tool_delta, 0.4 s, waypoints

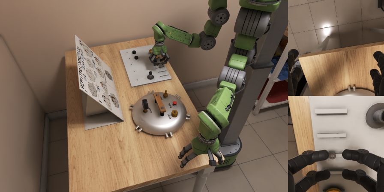R 74 911 1185, 0 100 -1, -96 0 -27, 20, tips 18 -18 131, 18 18 131, -18 17 130, -18 -18 130. L 195 792 419, 0 100 1, -100 0 -7, 126, tips 18 74 147, 18 -74 147, -18 -74 147, -18 74 147. Base. Camera 1730, -2 72 70, 100 3 0

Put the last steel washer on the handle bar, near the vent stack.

R477492515501499501501t500500500i500500500m500500500r500500500 L500500500 B500500500
